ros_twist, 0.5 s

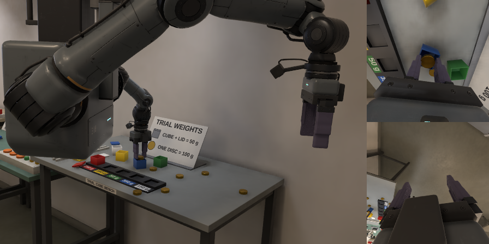R 590 -152 420, 0 0 -100, 0 -100 0, 94. L 51 767 61, 0 0 -100, 75 66 0, 35. Base. Camera 363 -933 595, -6 98 -20, 100 7 5

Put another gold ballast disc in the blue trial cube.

right_twist: {linear: {x: 0.000, y: 0.000, z: 0.000}, angular: {x: 0.00, y: 0.00, z: 0.00}}
right_gripper: {position: 0.094}
left_twist: {linear: {x: 0.000, y: 0.000, z: -0.009}, angular: {x: 0.00, y: 0.00, z: 0.00}}
left_gripper: {position: 0.050}
cmd_vel: {linear: {x: 0.000, y: 0.000}, angular: {z: 0.000}}
